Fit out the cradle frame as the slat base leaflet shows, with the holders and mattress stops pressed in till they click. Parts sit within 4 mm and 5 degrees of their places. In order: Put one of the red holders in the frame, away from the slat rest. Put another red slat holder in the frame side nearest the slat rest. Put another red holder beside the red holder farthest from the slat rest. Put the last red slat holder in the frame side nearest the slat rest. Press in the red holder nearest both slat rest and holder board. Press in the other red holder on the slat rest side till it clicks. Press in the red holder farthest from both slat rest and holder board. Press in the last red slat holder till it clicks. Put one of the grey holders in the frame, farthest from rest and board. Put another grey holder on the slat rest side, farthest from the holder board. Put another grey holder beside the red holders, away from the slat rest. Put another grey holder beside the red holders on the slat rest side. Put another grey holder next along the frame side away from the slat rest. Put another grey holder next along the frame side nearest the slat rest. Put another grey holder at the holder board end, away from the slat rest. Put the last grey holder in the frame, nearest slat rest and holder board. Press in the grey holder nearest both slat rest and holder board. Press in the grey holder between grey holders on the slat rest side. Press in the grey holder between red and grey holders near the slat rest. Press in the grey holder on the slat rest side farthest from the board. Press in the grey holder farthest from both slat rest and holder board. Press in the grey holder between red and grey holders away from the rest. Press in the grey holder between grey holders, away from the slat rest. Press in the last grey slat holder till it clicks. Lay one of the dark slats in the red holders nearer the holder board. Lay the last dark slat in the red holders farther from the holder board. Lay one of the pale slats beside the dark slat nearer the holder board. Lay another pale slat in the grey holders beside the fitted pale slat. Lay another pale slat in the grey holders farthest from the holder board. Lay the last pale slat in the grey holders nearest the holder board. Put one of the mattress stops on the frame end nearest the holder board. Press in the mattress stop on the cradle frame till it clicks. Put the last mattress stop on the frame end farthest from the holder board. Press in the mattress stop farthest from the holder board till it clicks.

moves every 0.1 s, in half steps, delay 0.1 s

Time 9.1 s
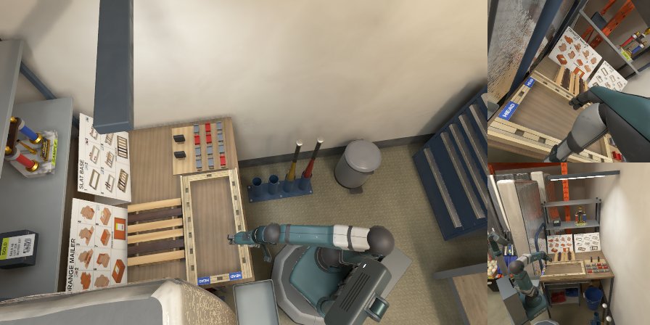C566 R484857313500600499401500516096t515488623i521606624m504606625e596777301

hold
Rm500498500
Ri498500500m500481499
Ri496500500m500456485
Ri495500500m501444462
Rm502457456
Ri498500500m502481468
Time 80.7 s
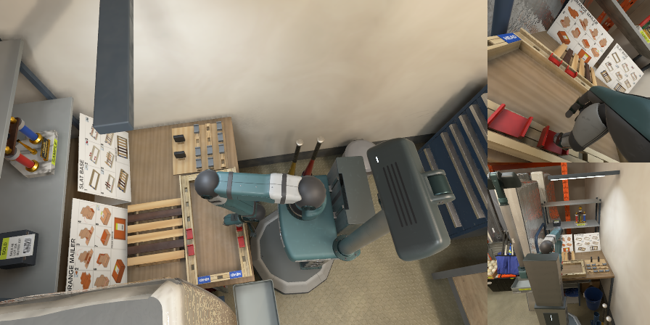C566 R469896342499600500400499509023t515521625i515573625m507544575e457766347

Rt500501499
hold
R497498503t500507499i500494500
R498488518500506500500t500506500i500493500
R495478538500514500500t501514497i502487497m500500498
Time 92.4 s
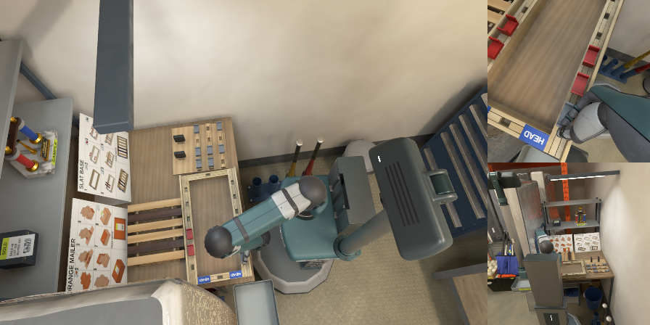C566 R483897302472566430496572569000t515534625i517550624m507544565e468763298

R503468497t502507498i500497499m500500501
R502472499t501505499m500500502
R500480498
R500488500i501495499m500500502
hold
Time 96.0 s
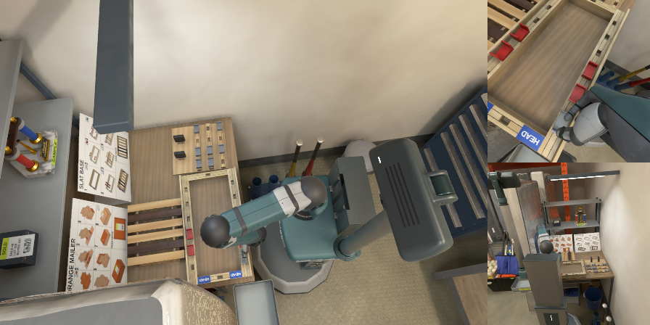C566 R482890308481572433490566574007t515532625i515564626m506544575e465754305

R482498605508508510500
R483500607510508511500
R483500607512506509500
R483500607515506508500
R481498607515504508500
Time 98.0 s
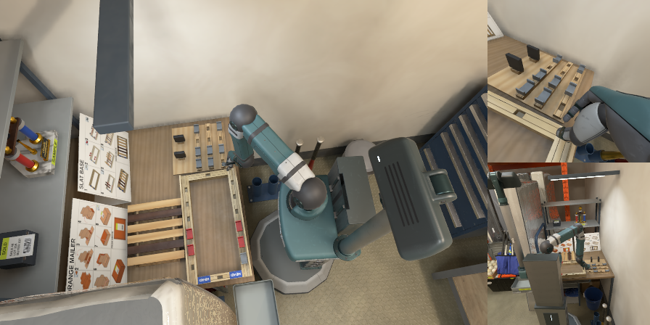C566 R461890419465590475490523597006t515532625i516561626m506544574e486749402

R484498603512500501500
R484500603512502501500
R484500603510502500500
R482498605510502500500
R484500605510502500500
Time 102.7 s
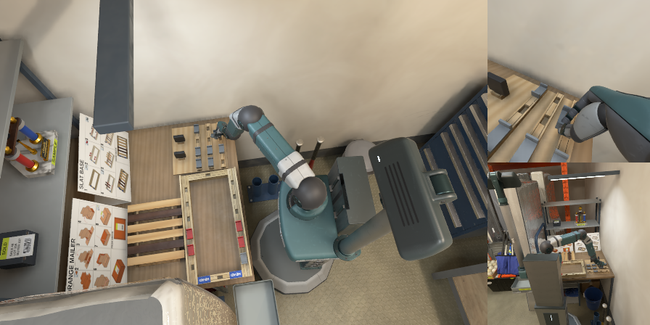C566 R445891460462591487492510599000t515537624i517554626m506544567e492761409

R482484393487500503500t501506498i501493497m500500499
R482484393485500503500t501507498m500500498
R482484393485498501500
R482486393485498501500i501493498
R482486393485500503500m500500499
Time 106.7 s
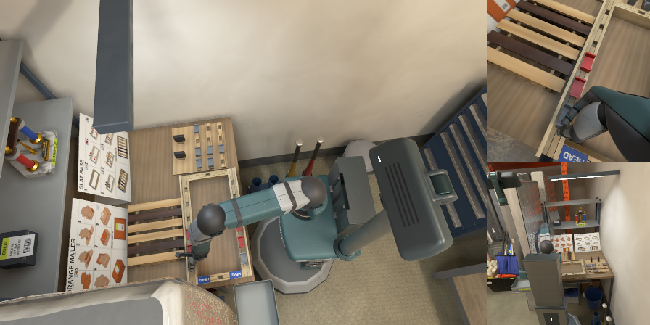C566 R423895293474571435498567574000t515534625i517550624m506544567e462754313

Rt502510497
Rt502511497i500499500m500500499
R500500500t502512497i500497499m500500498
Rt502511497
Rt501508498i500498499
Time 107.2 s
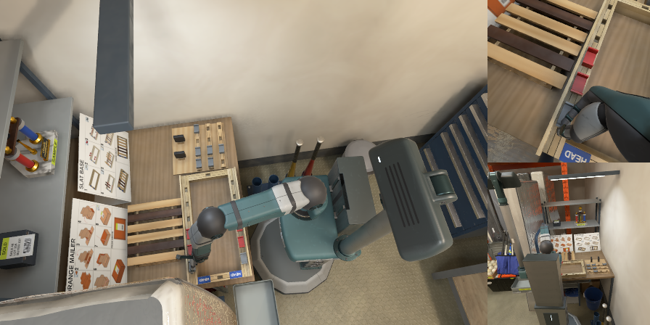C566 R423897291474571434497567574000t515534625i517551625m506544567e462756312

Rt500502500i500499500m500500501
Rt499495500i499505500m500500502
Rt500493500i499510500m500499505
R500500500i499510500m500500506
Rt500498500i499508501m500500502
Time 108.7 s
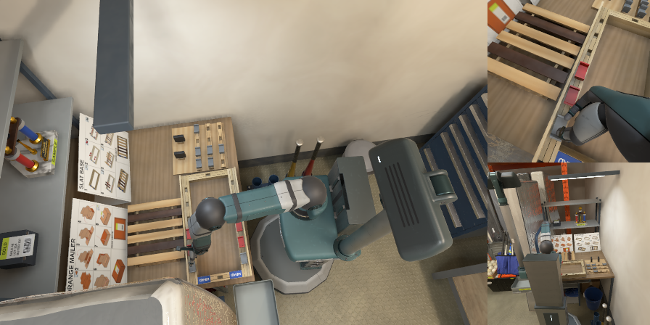C566 R423890302471571435496567575007t515532625i515564626m506544574e462748319

R497500608506502510500
R497500608508502510500
R499500609508502510500
R499500611508504508500
R499498611510504509500
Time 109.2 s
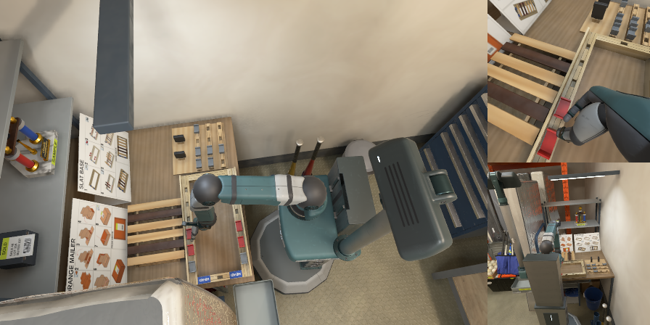C566 R422890330463571440491561578006t515532625i516562625m506544574e459748338

R499498609510502509500
R499500609512502509500
R497500610513502507500
R497500610513502507500
R499500609513502507500
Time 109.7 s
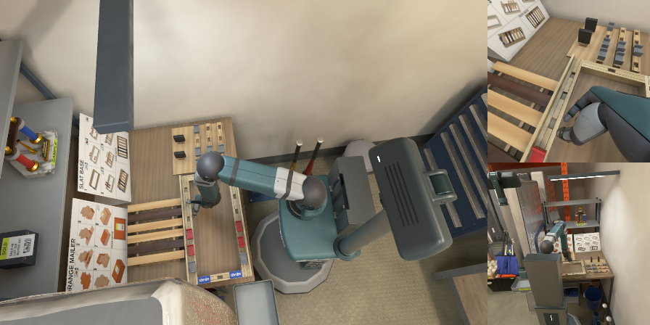C566 R421889359457574448488552584006t515532625i516562625m506544574e461750359

R499498609513502505500
R499498609514502503500
R499500609515502506500
R501500609515502506500
R501498609514502503500
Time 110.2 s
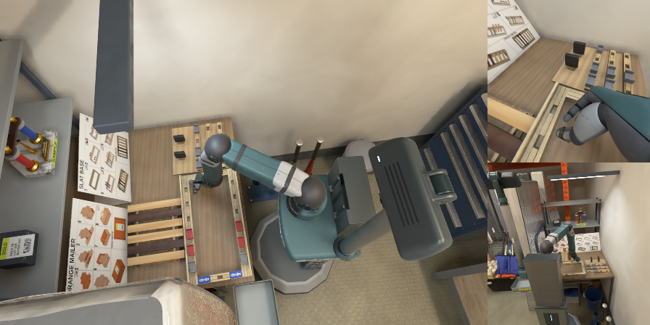C566 R420889387452578459487540591006t515532625i516562625m506544574e466752376

R499498609514502501500
R499498609514502501500
R499498609516502504500
R500500607516502504500
R502500607514502501500
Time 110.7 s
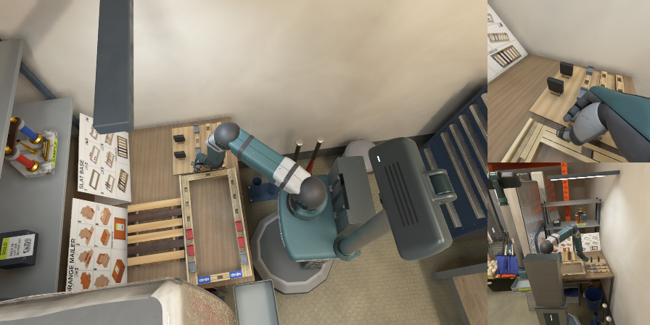C566 R419889417450581470488528595006t515532625i516562625m506544574e473756389

R499498609514502501500
R499498609514502501500
R500498607512502501500
R500498607512502501500
R502500607514502501500
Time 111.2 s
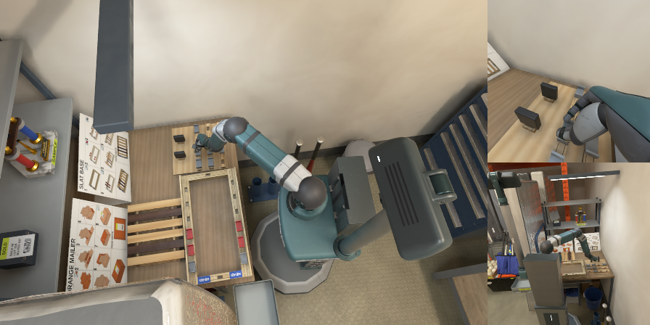C566 R418889445449584482490515598006t515532625i516562625m506544574e480764399

R502500607514502501500
R501500603512502501500
R501510582510502500500
R501520558508502500500
R501516531
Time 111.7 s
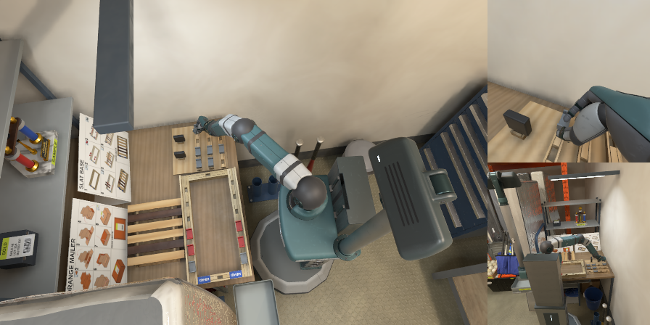C566 R418890472449586492492504600006t515532625i516562625m506544574e487778405

hold
hold
hold
R496514499
R490530498500500500500
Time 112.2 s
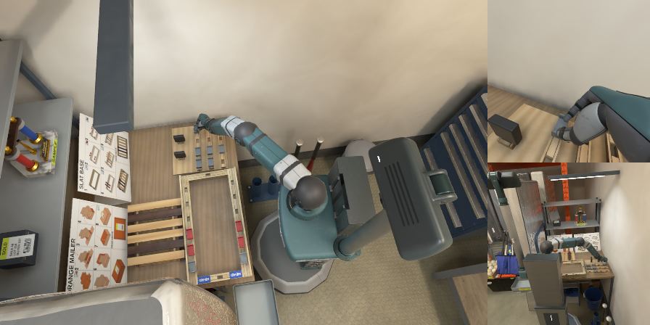C566 R418892476449586494492503600006t515532625i516562625m506544574e488783405

R490538498
R492534498500500502500
R494530499
R498524500500500500500
R500514500
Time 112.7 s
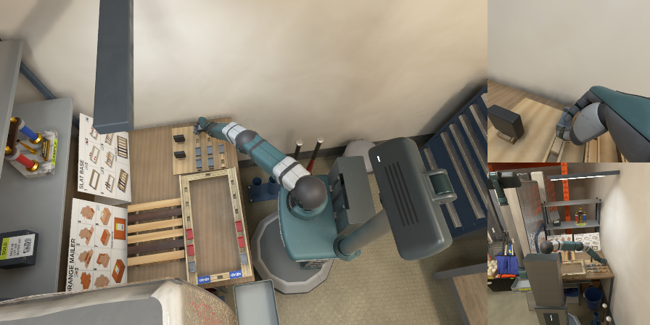C566 R416900476449586493492503600006t515532625i516562625m506544574e489796402

hold
hold
Rt500506499i500496500
hold
Rt500506499i500496500
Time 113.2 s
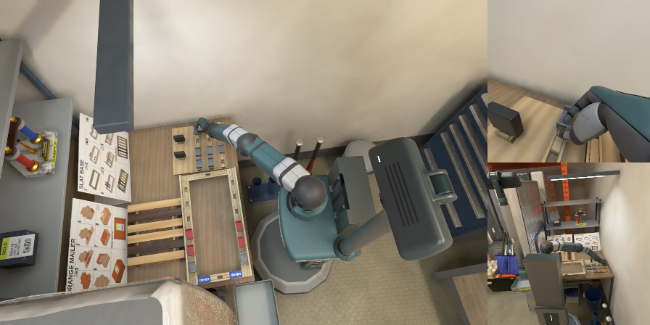C566 R415902476449586493492503600002t515534625i516559625m506544574e490799401

Rt500499500i500496500
Rt500499500i500496500
Ri500496500
Ri500497500
Rt500505499i500497499m500500499
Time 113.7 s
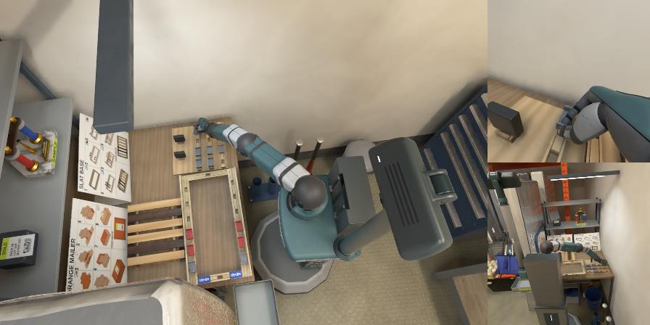C566 R415902476449586493492503600000t515535624i516553625m506544574e490799401

Rt501508498i501495498m500500497
hold
Ri501494498m500500497
Ri501495498m500500497
Rm500500497
R500500500m500500497
R500494500
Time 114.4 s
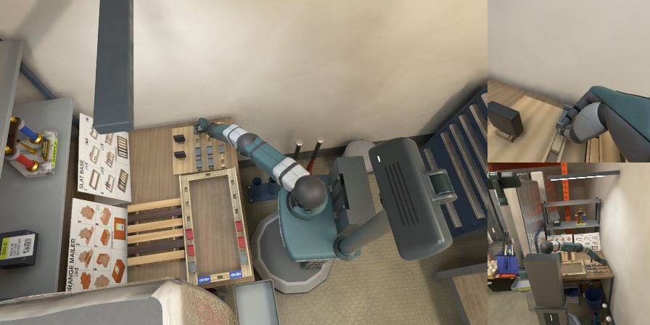C566 R416902476449586493492503600000t515537624i517553625m506544569e490799401

R500486500t500505499m500500497
R500480500t500503499i500497499
R501476496m500500499
R508466481498500500500m500500501
R519456461496500499500m500500502
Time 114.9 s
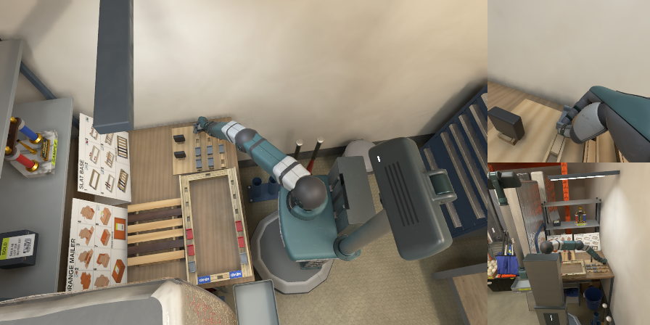C566 R416897475449586493492503600000t515536624i516553625m506544566e489793403

R532456435492500498500
R543462413491500496500
R547470404491500496500t500504499i500496499
R546478402490500498500t500505499i501495499
R546486400490500498500i501494498m500500499
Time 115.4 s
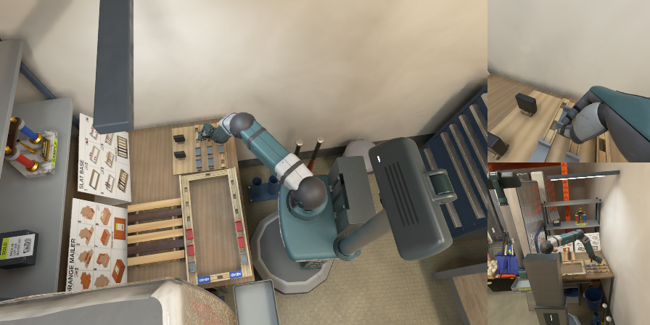C566 R427887456450586488492510599000t515537624i516553625m506544568e485765404

R546492400489498495500t501506499i501493498m500500498
R546496398489498495500
R546500398488500497500t501507498m500500498
R546502400488500497500
R546502400488500497500
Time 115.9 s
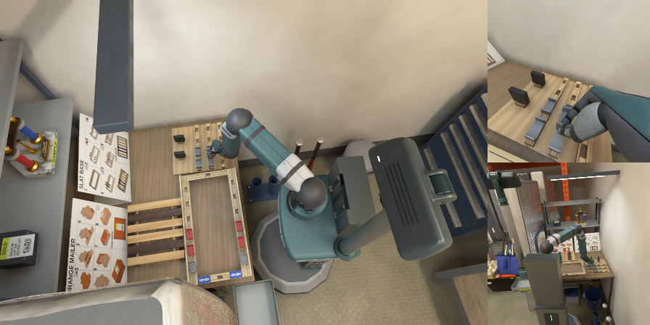C566 R440886429452585480493519598000t515537624i516553626m507544565e483751400

R546500400490500498500
R546500400490500498500
R546502402488500497500
R546502400488500499500
R548502400488500499500t501505499i501494498
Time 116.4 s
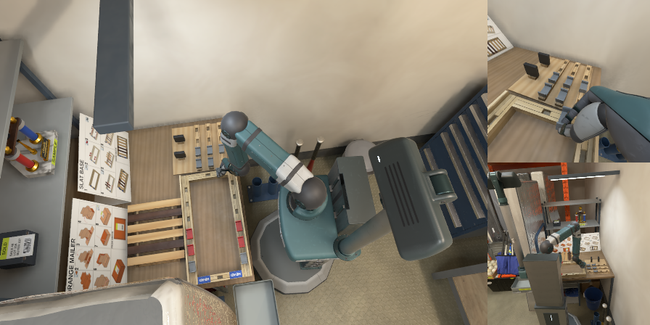C566 R453886403453584472493529596000t515537624i516553626m507544565e479747394

R548502400486500499500
R548500400486500499500t500506498i501493497
R546500402486500499500t501504499i501495498
R546502402486500499500i501496499m500500501
R545504404484500498500m500500502
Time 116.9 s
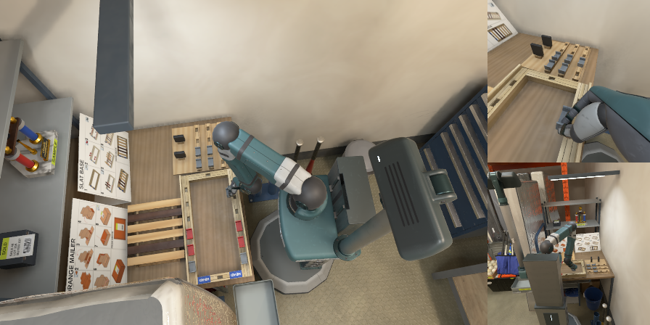C566 R466886376454580462494540592000t515537625i516553625m507544565e472750385

R537512422488500499500
R525520444490500500500t500504499m500500502
R513516470
hold
hold
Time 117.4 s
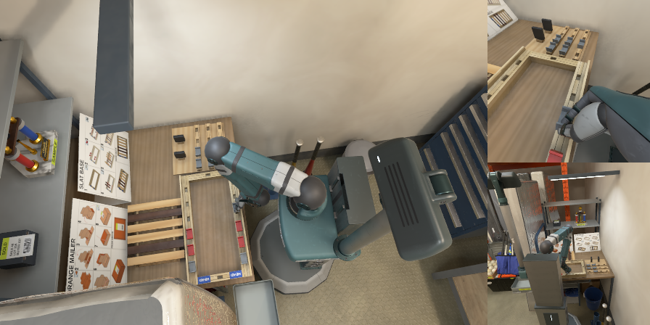C566 R474889361454577456495547588000t515537625i517553626m507544567e465758375

hold
hold
hold
R498500500
hold
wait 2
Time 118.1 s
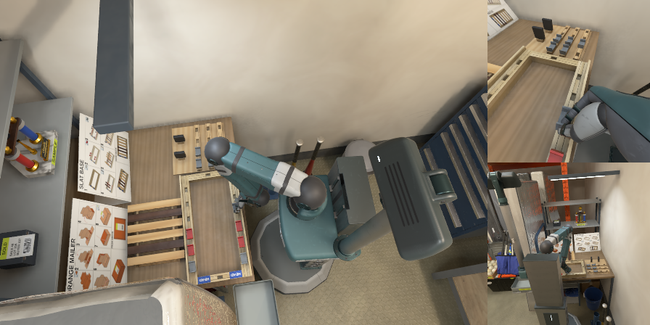C566 R474889361455577456495547588000t515537625i517553626m507544568e464758375

R501514502499502498500
R503526503497504495500
R501526502497504497500
R502522500
R500520498
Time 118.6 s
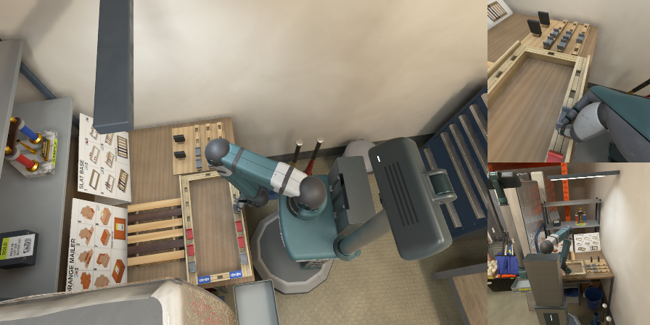C566 R474894361455577455498549587000t515537625i517553626m507544568e464761375

R501518494
R502516492t502507498i500499499
R500514492498500500500
R501508494t503510497
R500504498t503511497m500500499
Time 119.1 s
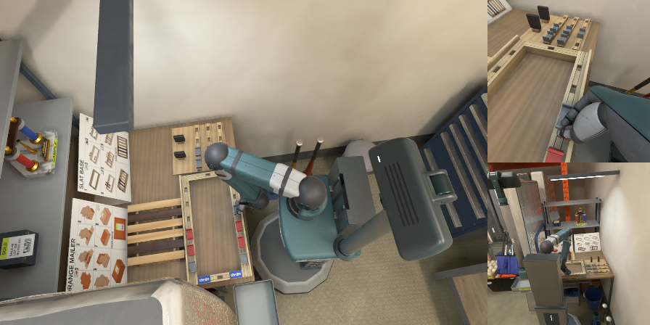C566 R474897359455577455497550587000t514533625i517549624m507544568e463766374

Rt503511497
Rm500500498
Rt503509498
Rt501503499i499500500m500500501
Rt500499500i500501500m500500501
Rt500497500i500504500
Rt501495499i500506500
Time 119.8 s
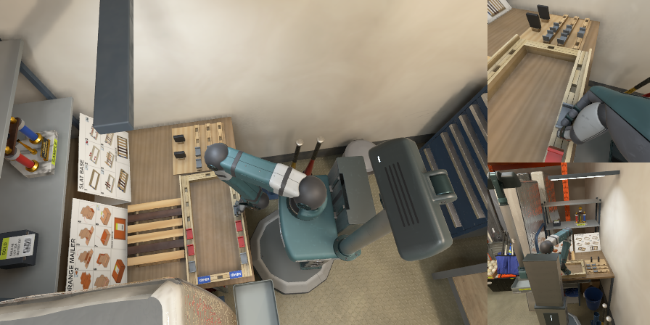C566 R475898359455577455497550587000t514532625i517549624m507544567e463767373

Rt501497499i498511501m500500503
Rt502500499i498512502m500500502
Rt501503500i499507502m500500502
R500496500t501504500i499506502m500500502
R500484500t500503500i499506502
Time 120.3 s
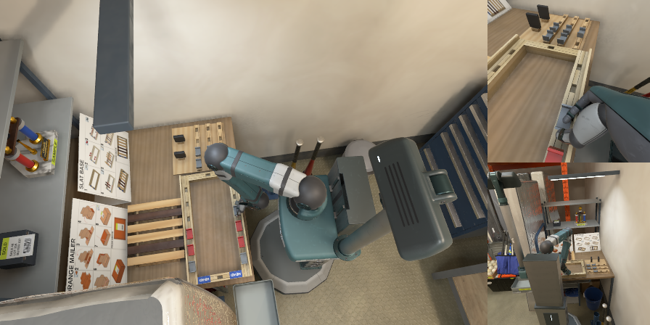C566 R474898359455577455498550587007t515529624i516557624m507544569e463767373

R497470503i499506501m500500502
R485466519503498503500i500501500m500500502
R471470536509498506500m500500502
R453482559512498509500i500498500m500500502
R439494576516498510500
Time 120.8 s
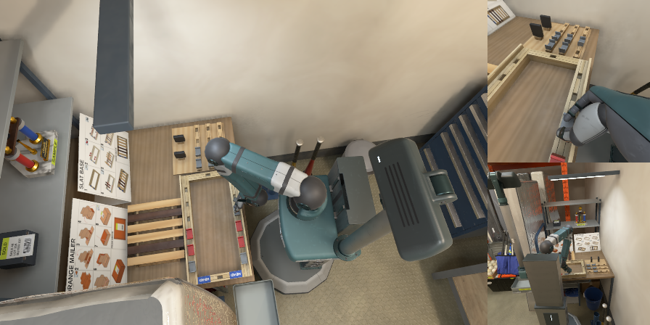C566 R471891363454577457496547588007t515532624i516563626m507544572e465759376

R435498583518498512500m500500502
R435498583518498512500
R437498584518498510500
R437498584518498510500
R437500584518498510500
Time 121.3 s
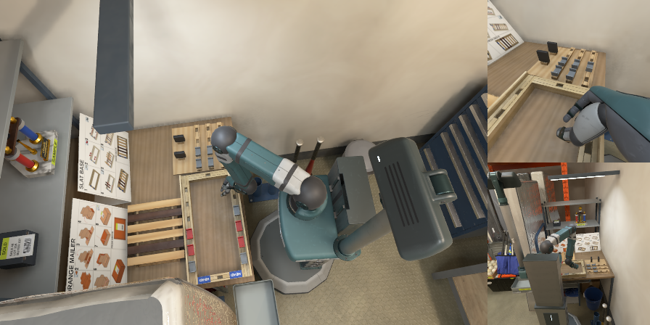C566 R454890385447578467490532594006t515532624i516561626m507544574e470756385

R437500586518498510500
R437498586516500510500
R437498584516500510500
R439500584518500510500
R442502581516500510500
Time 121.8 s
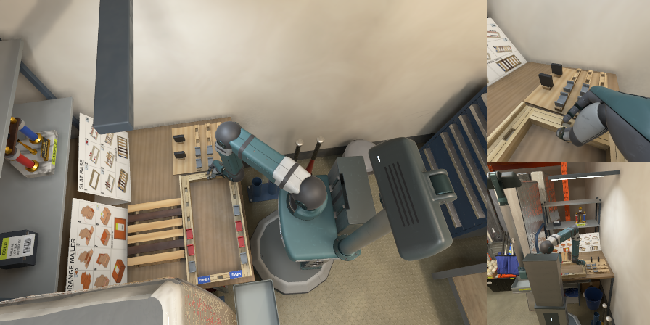C566 R436890407440577479486516598006t515532624i516561626m507544575e474758391

R452510567512500509500
R467520546509500506500
R486516523505500503500
hold
hold
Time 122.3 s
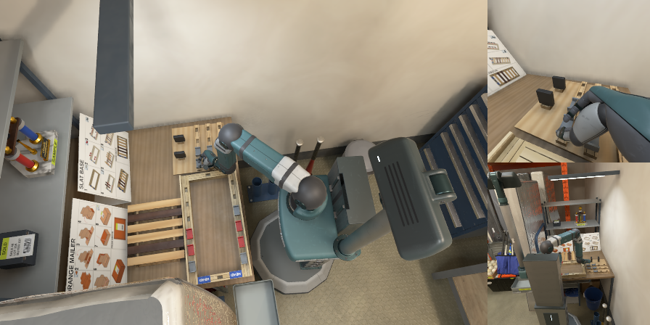C566 R424893422435575486485505599006t515532624i516561626m507544575e475767393

hold
R500500500
hold
R498506500
R492520500
R488532499
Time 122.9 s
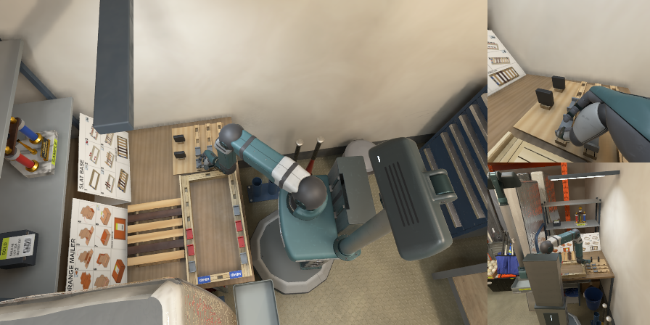C566 R424894423435575487485505599006t515532624i516561626m507544575e475767394

R490536500
R494532501500500500500
R498526500
R500518498
hold
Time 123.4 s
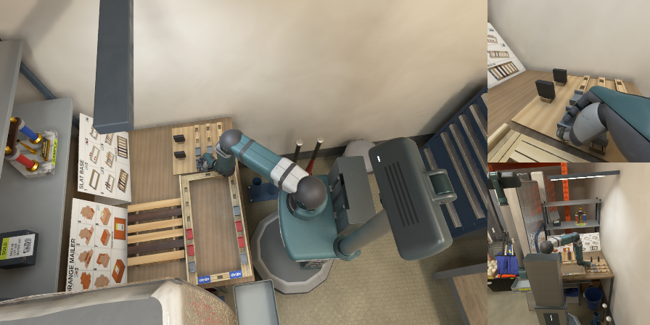C566 R422902423435575486485505599006t515532624i516561626m507544575e475776393

hold
Rt500505500i500495500
hold
Rt500505500i500495500
Rt500500499i501493500
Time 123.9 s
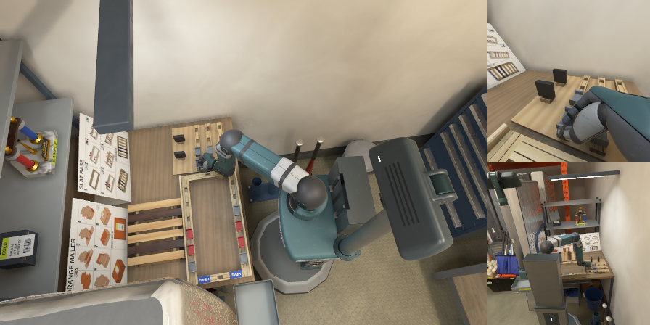C566 R422902423435575486485505599001t515534625i516557626m507544575e475777393

Rt500503499i500496499
Rt501507498i501494498m500500498
Rt501508498i501495497m500500497
Rt500508498i501495498
Rm500500497
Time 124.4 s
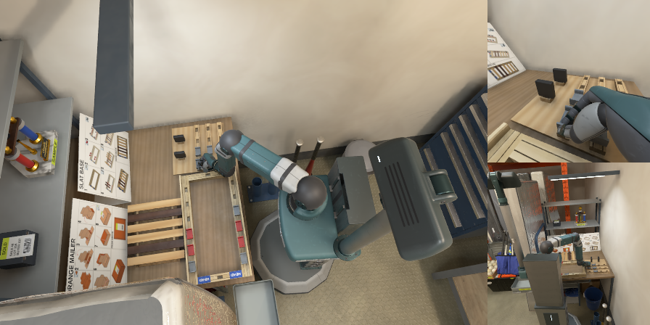C566 R422902423435575486485505599000t516537624i517553625m507544572e475777393

Rm500500497
Rm500500497
hold
R500494500m500500497
R500488500
R498480500t500504499m500500497
R499476498t500502499i500497499m500500499
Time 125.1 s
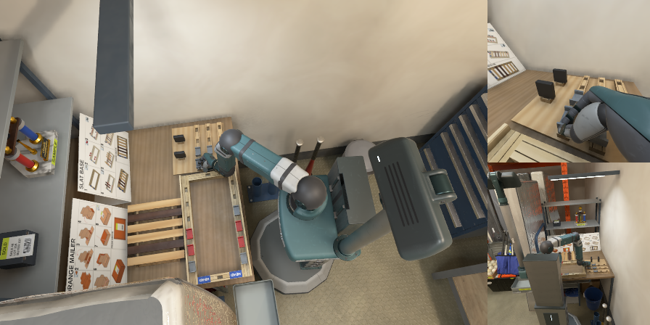C566 R422901423435575486485505599000t515537624i517553625m507544567e475775393

R497464485496500501500
R495452468492500500500m500500501
R492448445485500501500m500500502
R491454426482500500500
R488468411480498499500
